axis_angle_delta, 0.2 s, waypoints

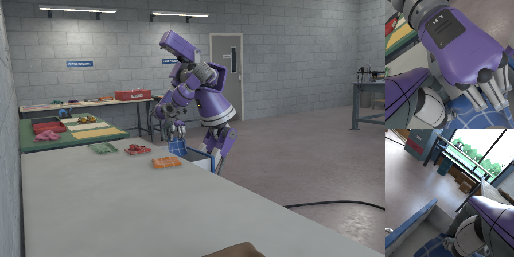R 265 157 843, -3 16 -99, -14 98 16, 1, tips 15 43 122, 16 59 125, 4 58 125, -12 54 122. L 349 167 844, -2 16 -99, -13 98 16, 0, tips 15 -44 122, 17 -61 126, 3 -58 124, -13 -53 121. Base. Camera 1135 1906 1257, -47 -86 -18, -87 48 -5

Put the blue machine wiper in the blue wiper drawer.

right position: -0.5 1.5 -1.7; rotation: 0.95 0.00 0.32 1.6; gripper: 0.0; thumb: 0.4 2.7 -1.4; index: 0.3 -2.1 -0.9; middle: 0.1 -1.1 -0.5; ring: -0.1 -0.1 0.0
left position: -0.5 1.7 -1.7; rotation: 0.89 0.00 0.45 1.1; gripper: 0.0; thumb: 0.4 -2.8 -1.5; index: 0.3 2.2 -0.9; middle: 0.1 0.9 -0.4; ring: 0.0 -0.1 0.0
base: 0.0 0.0 0.0
